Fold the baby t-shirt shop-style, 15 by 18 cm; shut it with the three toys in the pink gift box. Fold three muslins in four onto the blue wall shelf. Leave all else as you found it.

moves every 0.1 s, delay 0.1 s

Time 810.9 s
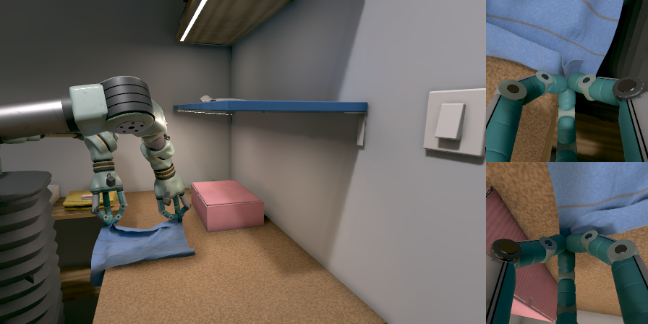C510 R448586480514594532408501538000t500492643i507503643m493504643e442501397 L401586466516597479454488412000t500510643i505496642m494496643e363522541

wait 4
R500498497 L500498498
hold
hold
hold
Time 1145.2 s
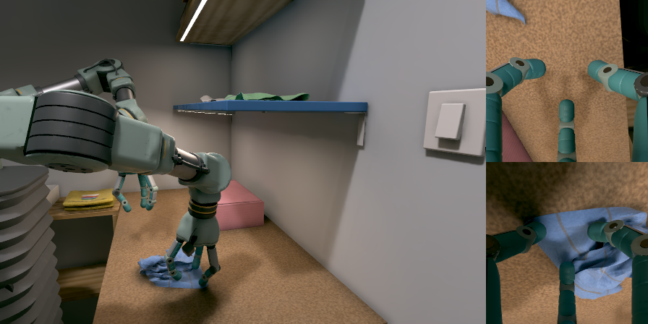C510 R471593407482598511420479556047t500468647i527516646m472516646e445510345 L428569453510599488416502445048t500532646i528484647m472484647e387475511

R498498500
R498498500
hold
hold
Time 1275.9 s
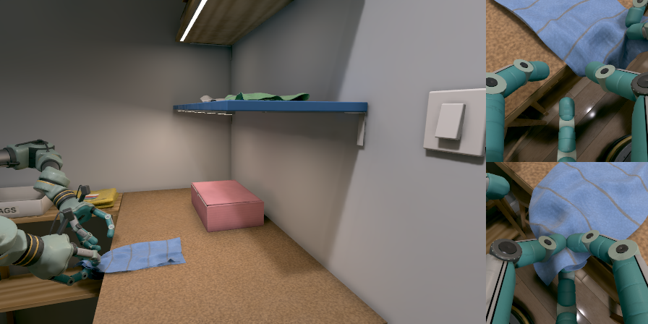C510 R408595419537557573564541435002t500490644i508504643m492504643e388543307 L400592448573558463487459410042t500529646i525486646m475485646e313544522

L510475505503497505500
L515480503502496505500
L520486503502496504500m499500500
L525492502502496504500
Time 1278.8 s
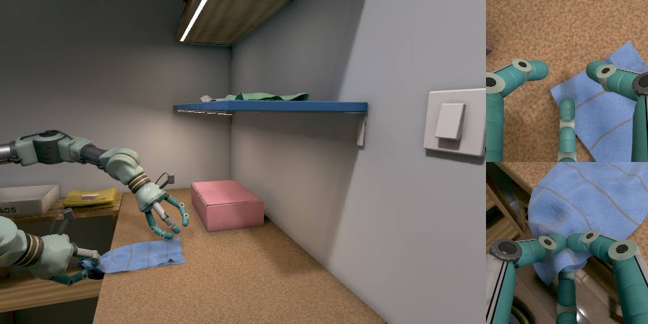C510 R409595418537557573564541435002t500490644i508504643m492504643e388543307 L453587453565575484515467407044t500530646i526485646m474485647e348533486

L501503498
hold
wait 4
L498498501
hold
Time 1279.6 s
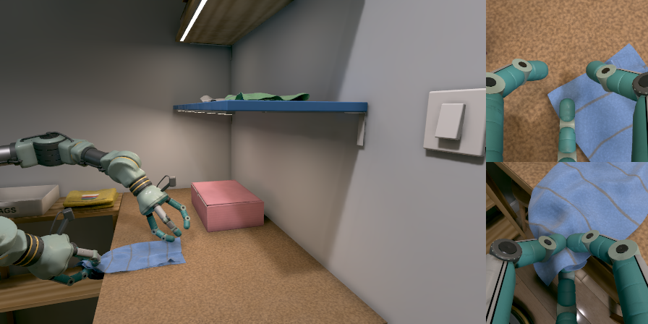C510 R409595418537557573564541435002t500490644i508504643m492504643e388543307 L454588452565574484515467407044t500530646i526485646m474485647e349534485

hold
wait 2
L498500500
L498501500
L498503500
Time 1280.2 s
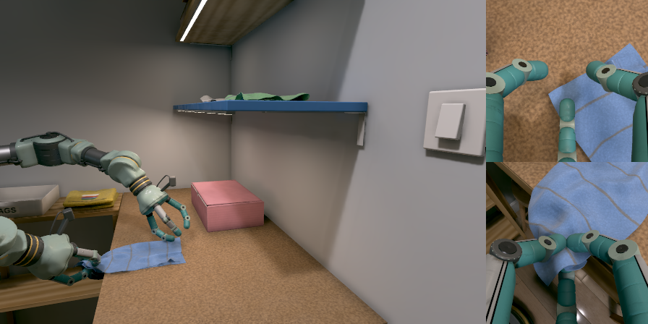C510 R409595418537557573564541435002t500490644i508504643m492504643e388543307 L454588453565574484515467407044t500530646i526485646m474485647e349534486

L498503500
L498503500
L498502500
L499502500
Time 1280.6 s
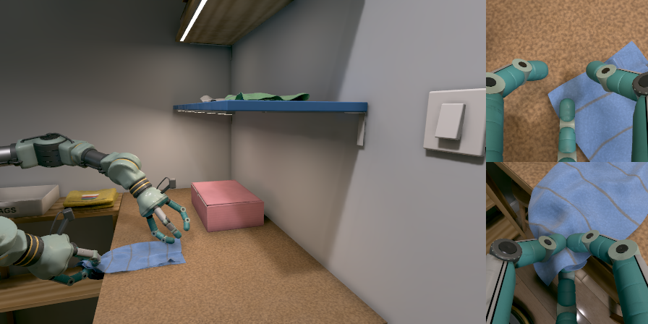C510 R409595418537557573564541435002t500490644i508504643m492504643e388543307 L453589453565575484515467407044t500530646i526485646m474485647e349535486

L499501500
L499502499
L498502499
hold
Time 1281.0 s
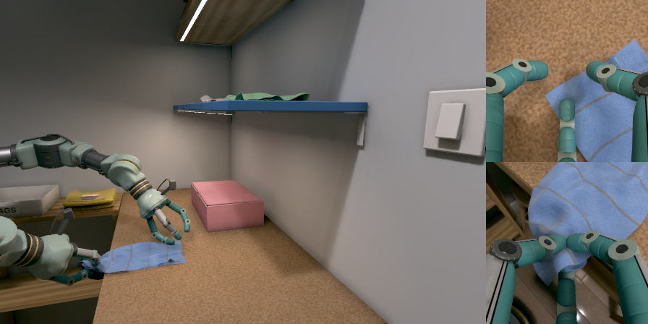C510 R409595418537557573564541435002t500490644i508504643m492504643e388543307 L454590453565574484515467407044t500530646i526485646m474485646e349535485

L498498500
L499498500m498499501
hold
Lm498499501
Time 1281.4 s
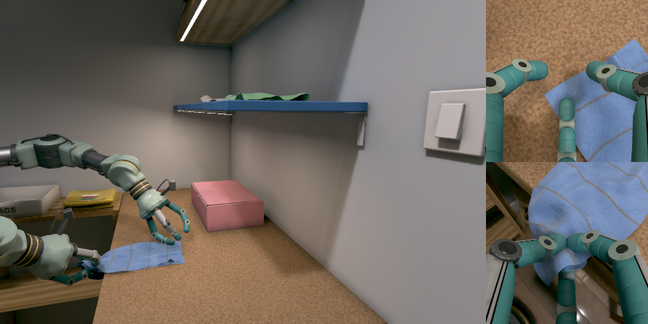C510 R409595418537557573564541435002t500490644i508504643m492504643e388543307 L453591453565575484515467407043t500530646i526485646m475485646e349535486

Lm498499501
hold
R499498500 Lm497499501
R499497500
R500495500 L499500500
R500494501 L500500500
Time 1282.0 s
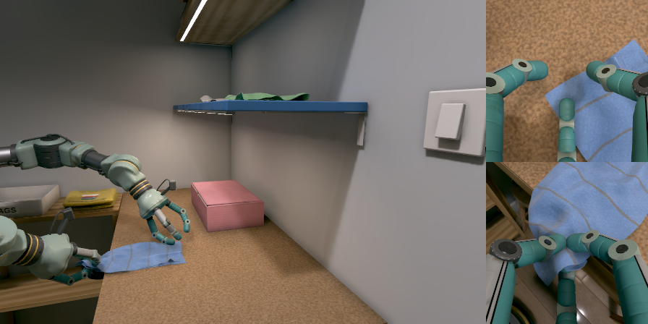C510 R409594418537557573564541435002t500490644i508504643m492504643e388543307 L453590452565575484515467407044t500530646i526485646m474485647e349535485

R501494501 L501500501
R502494502 L503501501
R504494502 L504501502
R505495502 L505501502
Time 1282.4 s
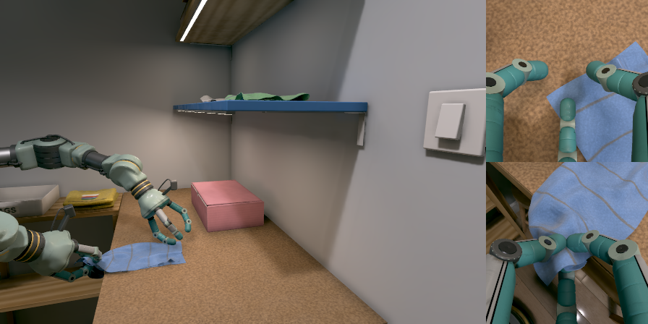C510 R409593419537557573564541435002t500490644i508504643m492504643e388541308 L454590453565575484515467407044t500530646i526485646m474486647e350536485

R506496502 L506501502m497497501
R506497503 L508501502
R507497503 L510500503
R508497503 L511500504500500499500m498496501
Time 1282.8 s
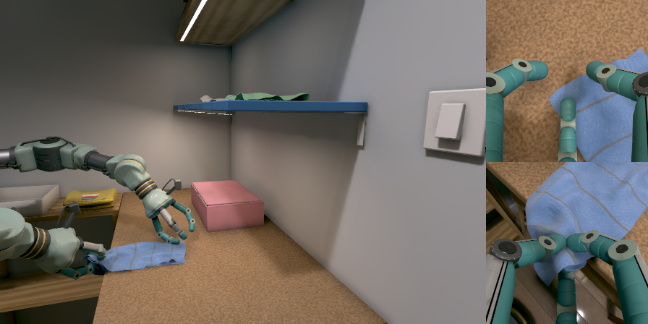C510 R412592420537557573564541435002t500490644i508504643m492504643e388540308 L457591454565575484515467407044t500530646i526485646m474486647e351537482

R508497503 L510501504
R506498503 L507501503
R503498502 L504501502m498496501
R501499501
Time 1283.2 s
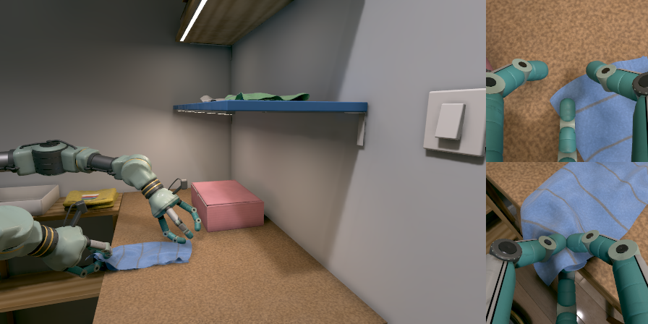C510 R415591421537557573564541435002t500490644i508504643m492504643e389539310 L461590455565574484515467407044t500530646i526485646m474485647e353540477

Lm498496501
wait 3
L499497500m498495501
L498492499
L497484499
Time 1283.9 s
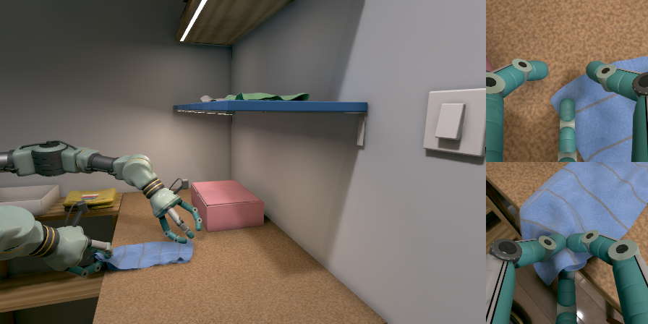C510 R415591421537557573564541435002t500490644i508504643m492504643e389539310 L462590455565574484515467407044t500530646i526485646m474485647e354540476

L493478499500501499500t500501500i501499500m499499500
L482478499m500503499
L471481499500501499500t500502500i502499500
L463487499500502499500t500501500
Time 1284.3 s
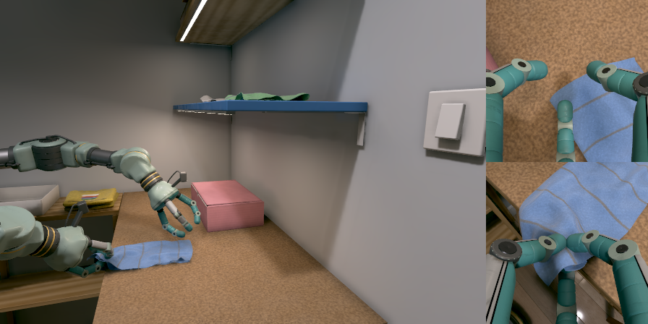C510 R416591421537557573564541435002t500490644i508504643m492504643e389539310 L460584455565574483514467407047t500531646i526485647m472482647e352535480

L460492499499502498500t500501500
L459496499499503498500
L460498499499504498500t500501500i501499500m499500500
L461498498499505497500
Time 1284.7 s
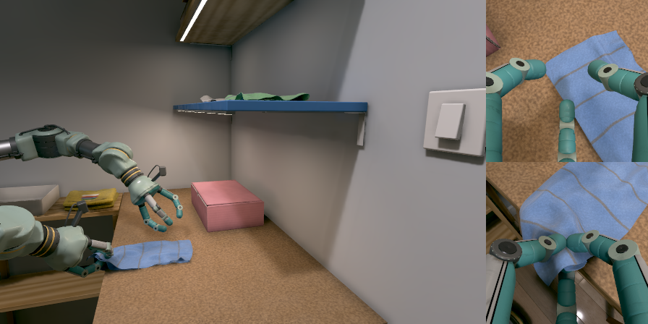C510 R415591421537557573564541435002t500490644i508504643m492504643e389539310 L446581454567572482511466407048t500532646i528484647m472484646e342528495

L461499498498505497500t500502500i501499500m499499500
L461499498498505497500t500501500
L461499498498505497500t500502500i501499500m499499500
L462499496499505496500m499499500
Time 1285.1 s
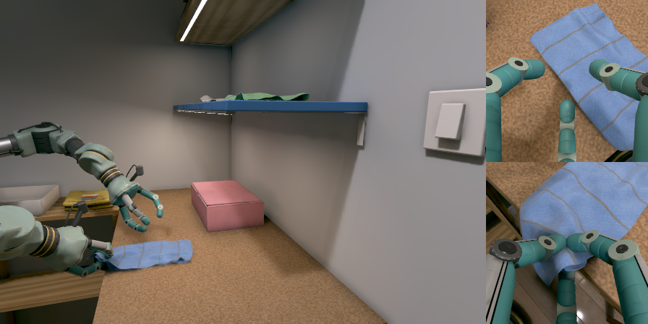C510 R415591421537557573564541435002t500490644i508504643m492504643e389539310 L431580454568569476504464407051t500533647i529483647m471483647e332527506

L461501496499504496500t500502500i502499500m498499500
L460503495498505496500
L459505495498505497500t500502500i503499500m497499500e476509519
L461507495498505497500t500502500i502499500m498499500e477511517
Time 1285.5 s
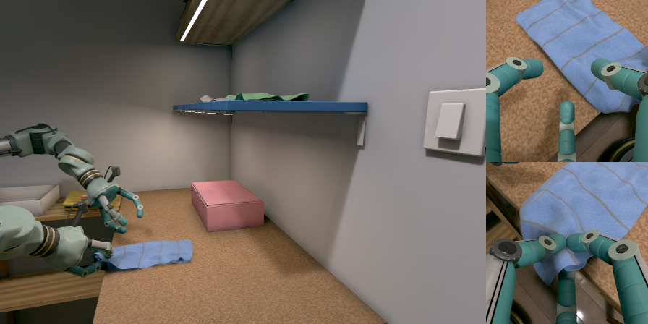C510 R415591421537557573564541435002t500490644i508504643m492504643e389539310 L417581453571565471496463407054t500535647i530482647m470482647e322530515

L464509494498504497500t500503500i503499500m497498500e479513515
L469513494498504496500i502499500
L475516494498503496500t500503500i503498500m497498500
L482521494499502497500
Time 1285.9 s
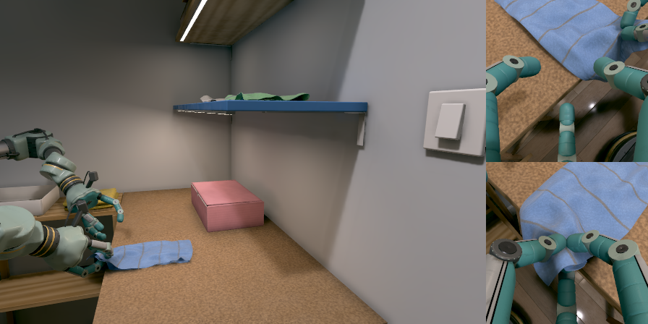C510 R415591421537557573564541435002t500490644i508504643m492504643e389539310 L402585450572560465488460409061t500538647i533481647m467481647e312537522

L487524494499501498500t500502500
L492521495499501499500
L495514497499501499500
L498506498
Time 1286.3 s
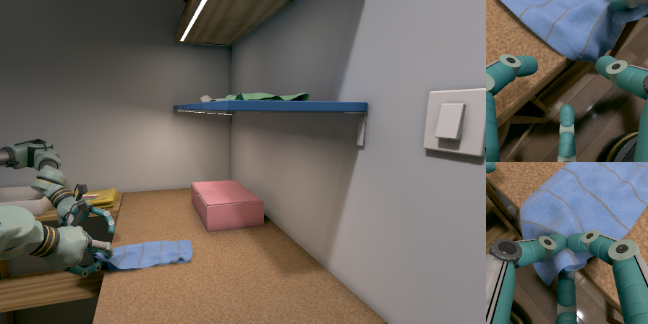C510 R415591421537557573564541435002t500490644i508504643m492504643e389539310 L398593449573558463486460410065t500540647i535480647m465480647e311544523

hold
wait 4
L500499499
hold
hold
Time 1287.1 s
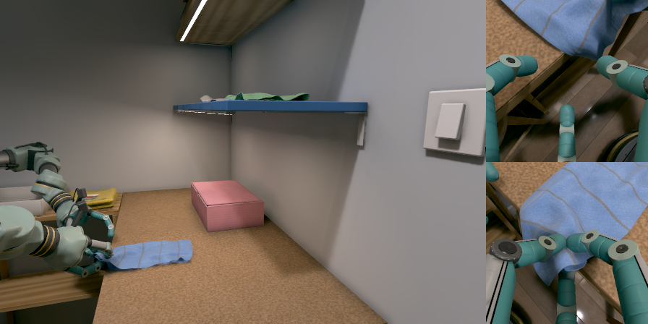C510 R415591421537557573564541435002t500490644i508504643m492504643e389539310 L398595448573557462485459410065t500541647i535480647m465480647e311546523

hold
L500494500
L502489500t500499500i499501500m501501500
L505481500501499501500
L509476500501499502500e509475495
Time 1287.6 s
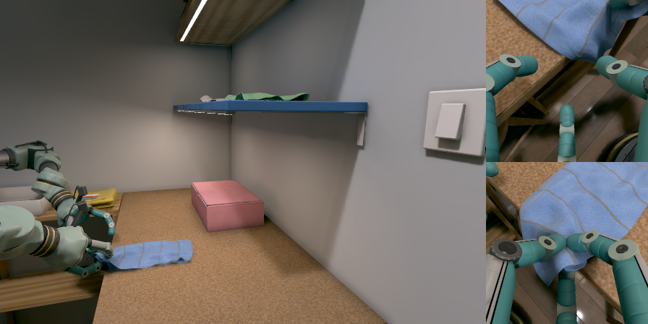C510 R415591421537557573564541435002t500490644i508504643m492504643e389539310 L398593448573557462485459410064t500540647i535480647m465480647e311545523

L514476500502498503500t500496499i495503499m505503499
L518480500502498503500t500497500i498501500m502501500
L523487499502497505500t500496499i494503499m506503499
L527489498502497505500t500498500i499500500m501500500
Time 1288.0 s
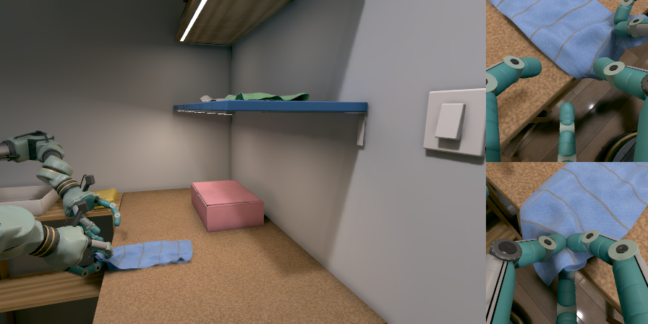C510 R415591421537557573564541435002t500490644i508504643m492504643e389539310 L404585449571561465489461409058t500537646i532482646m468482646e315536521

L530491497503497505500t500497500i496502499m504502499
L531494496503496505500t500499501i500500501m500500501
L531497496502496505500t500498500i496503500m504502500
L529501496502496504500i500500501m500500501e526492476
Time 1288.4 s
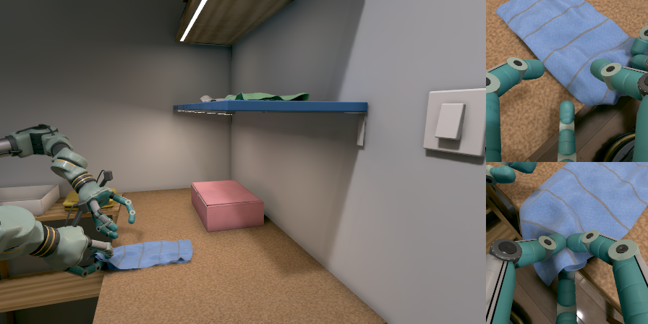C510 R415591421537557573564541435002t500490644i508504643m492504643e389539310 L416583448568567471496463407052t500535646i529483646m471483646e324529514

L527505496502497504500t500497499i496502499m504502499
L525508496502497503500t500500501i499500500m500501500
L519507497501498502500t500500501i501500500m499500500
L512505498501498501500
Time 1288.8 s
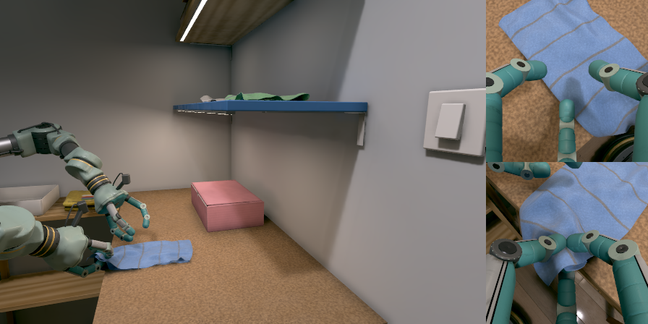C510 R415591421537557573564541435002t500490644i508504643m492504643e389539310 L427585446566571475502465406047t500533646i527484646m473485646e333527505

L505502499
hold
hold
hold
hold
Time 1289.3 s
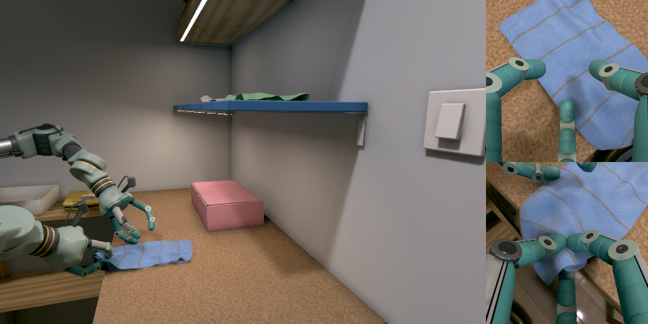C510 R416591421537557573564541435002t500490644i508504643m492504643e389539310 L429587446566572476503466406050t500533647i528484646m472484646e336528502

hold
L498499500
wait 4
L499500500
L499502500
L499503500
L499503500
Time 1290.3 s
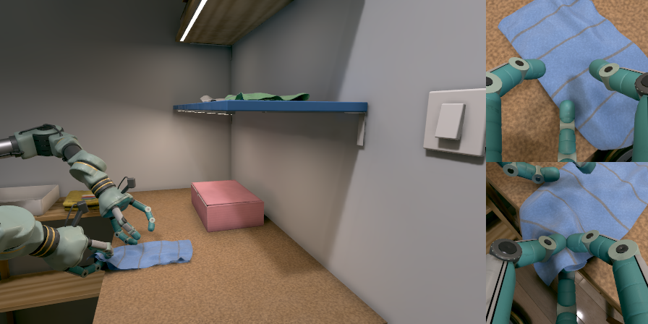C510 R415591421537557573564541435002t500490644i508504643m492504643e389539310 L429588446566572476503466406050t500533647i528484646m472484646e336529503

L499502500
L499503500
L499503500
L499503500
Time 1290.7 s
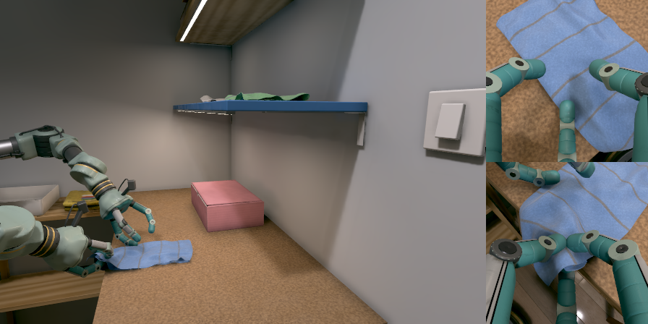C510 R415591421537557573564541435002t500490644i508504643m492504643e389539310 L429589446566572476503466406050t500533647i528484646m472484646e336530503

L498502500
L498502499
L499503499
L499503499
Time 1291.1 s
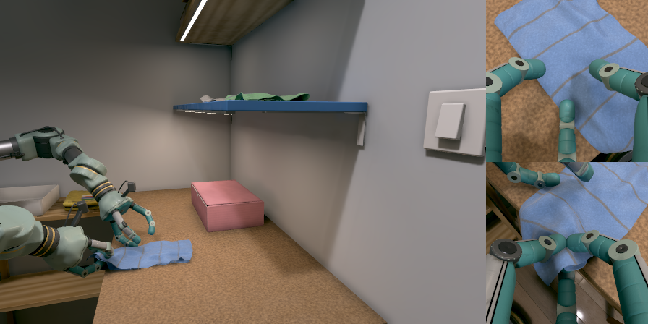C510 R415591421537557573564541435002t500490644i508504643m492504643e389539310 L429590446566572476503466406049t500533647i528484646m473484646e336530503

L499498500m498499501
Lm497498501
Lm496498502
hold
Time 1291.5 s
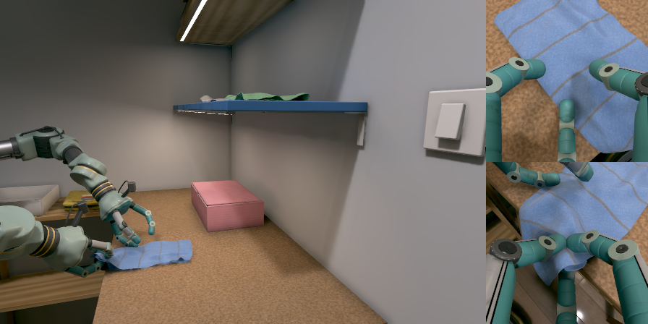C510 R416591421537557573564541435002t500490644i508504643m492504643e389539310 L429590446565572476503466406049t500533647i528484646m473484646e336530503

hold
Lm497498501
L500500500
L500501500m496498500
L502501500
L504501501
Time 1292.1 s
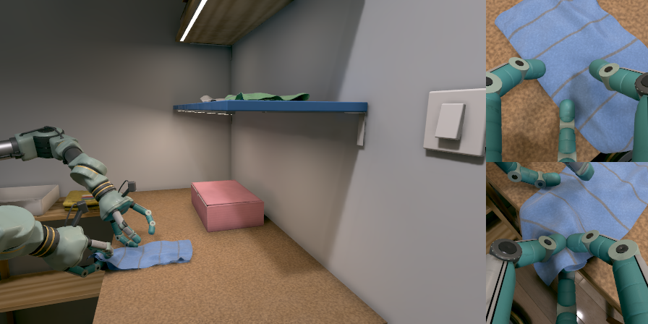C510 R415591421537557573564541435002t500490644i508504643m492504643e389539310 L429590446565572476503466406049t500533647i528484646m472484646e336530503

R501499499 L505501503
L506501504500500500500
R502498498 L507500505m496496502
R502498498 L508500506
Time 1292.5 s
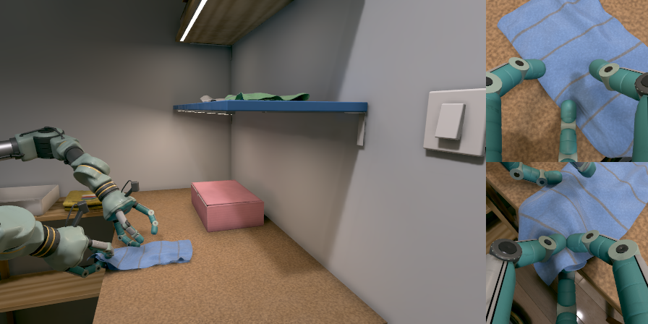C510 R416591420537557573564541435002t500490644i508504643m492504643e389539310 L431590447565572476503466406049t500533647i528484646m471486646e337531502

R503498498 L507500507m497495502
R502499499 L506501506m497494502
L504501504
R500499500 Lm497493502
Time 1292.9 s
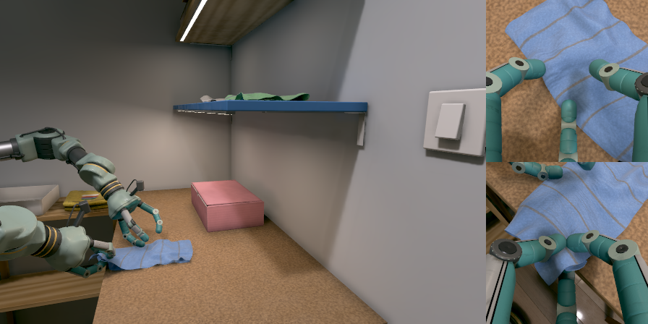C510 R417591420537557573564541435002t500490644i508503643m492504643e388539309 L434590449565572476503466406049t500533647i528484646m471486646e338531501

Lm497492502
hold
Lm497492501
L500500502m497492501
L500497502m497492501
L499492503m496492501
L496485503
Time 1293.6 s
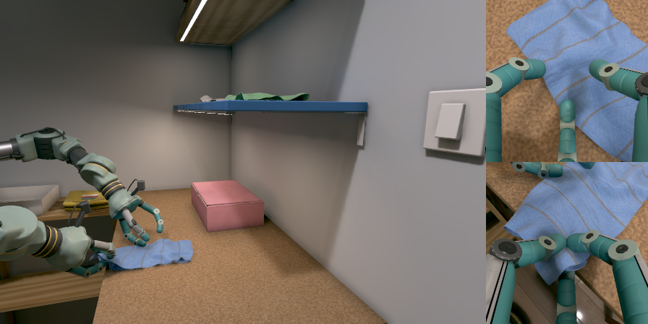C510 R417591420537557573564541435002t500490644i508503643m492504643e388539309 L434590449565572476504466406050t500533647i528484646m472483647e338531501

L492481503500500499500i501499500
L482481503499501498500m501503499
L472486503498503496500t500502500i502499500m501505499
L464490503498504495500
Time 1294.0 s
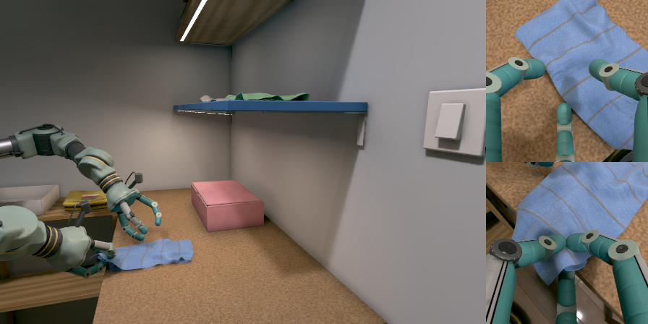C510 R417591420537557573564541435002t500490644i508503643m492504643e388539309 L431584451566571476503465406054t500533647i529484646m468478647e335528504

L460495502498504495500t500503500i502499500m500502500
L459499500498504495500
L460502499498504496500t500502500i502499500m499499500
L461504498498503496500e475511519
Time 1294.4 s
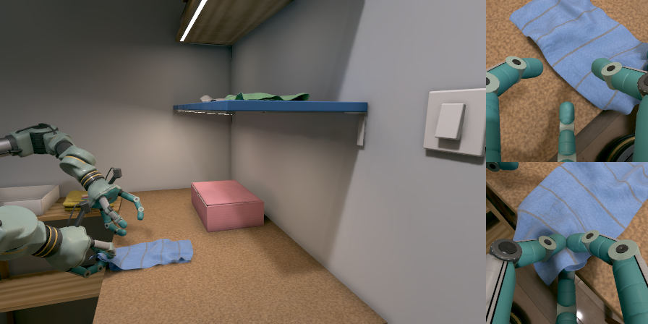C510 R417591420537557573564541435002t500490644i508503643m492504643e388539309 L417582451569566471496463407056t500536647i531483646m469482647e324529514

L463507498498503496500t500502500i502499500m498499500e476514517
L469511497498503496500e480517514
L476514497498503496500i501499500
L484519496498502496500i501499500
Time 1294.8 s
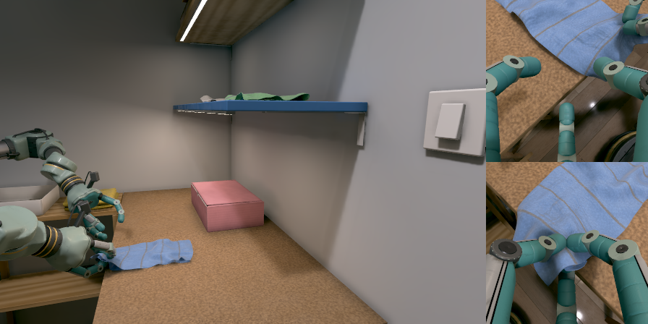C510 R417591420537557573564541435002t500490644i508503643m492504643e388539309 L404585451571561466490461408059t500538647i533482647m468481647e314535521

L489524496498502497500m499500500
L494521497
L497515498499501499500
L499507499
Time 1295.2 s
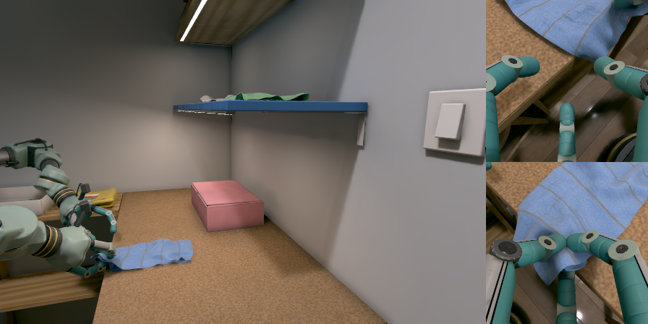C510 R417591420537557573564541435002t500490644i508503643m492504643e388539309 L399594450573558463486459410061t500538647i533481647m467481647e311545523

L499502499
hold
hold
L501500499t500501500
L503501499i501499500m499499500
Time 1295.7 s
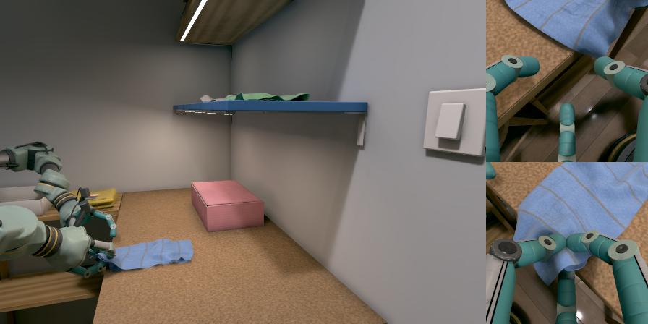C510 R417591420537557573564541435002t500490644i508503643m492504643e388539309 L399595449573557462486459410061t500538647i534481647m467481647e311546523

R500498500 L507503498
R501497500 L510504497t500501500
R502497500 L512505496
R503497500 L512505494t500501500i501500500m499499500
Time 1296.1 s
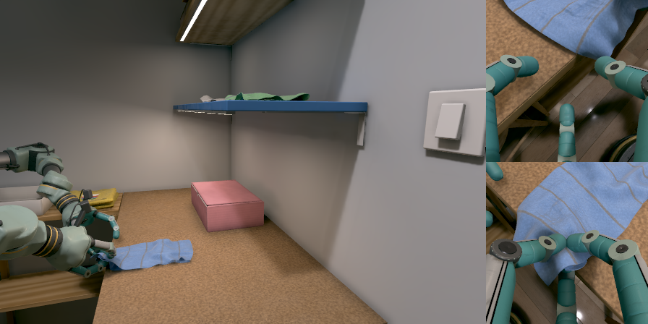C510 R418591420537557573564541435002t500490644i508503643m492504643e388538309 L402596449573557462486459410063t500539647i534480647m466480647e313547522

R503497501 L512504492
R503496501 L511502490
R502496501 L510501488e516500490
R503496501 L509500486t500501500i501499500
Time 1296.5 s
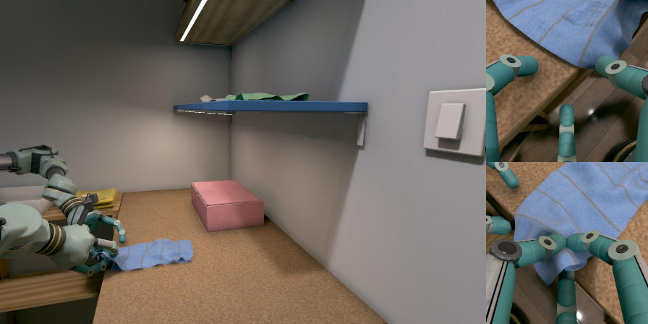C510 R419590420537557573564541435002t500490644i508503643m492504643e388538310 L406598446573557462486459410064t500540647i535480647m465480647e317548519

R502497501 L508499485
R502498500 L507499484
R500498500 L506499483
L505499482i499500500
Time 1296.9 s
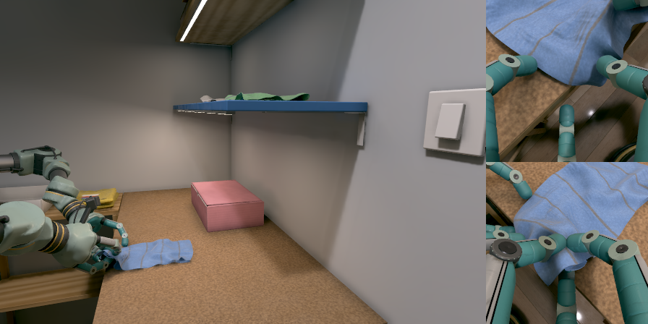C510 R420589421537557573564541435002t500490644i508503643m492504643e389537310 L410599441573557462486459410066t500541647i536479646m465480647e323549516

L504498483
L502498486t500498500i498501500m502501500
L501497490t500494499i495504499m506504499
L500497493t500489497i487508497m513508496
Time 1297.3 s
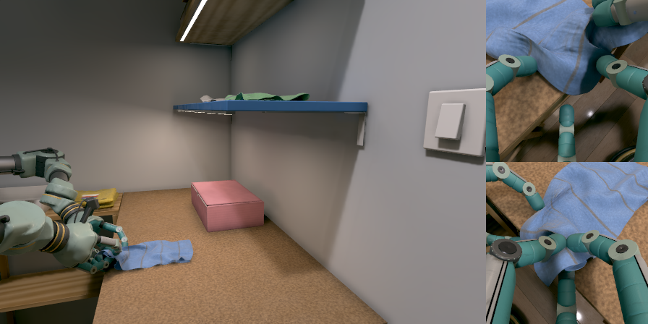C510 R421589421537557573564541435002t500490644i508503643m492504643e389537310 L412599435573557462486459410065t500541647i535479646m465480647e328550512

L499496495t500481494i478513492m523513491
L498496496t500478492i474515488m526515488
L498495498t500485496i482510493m519511492
L498493498t500495500i492503499m515509495
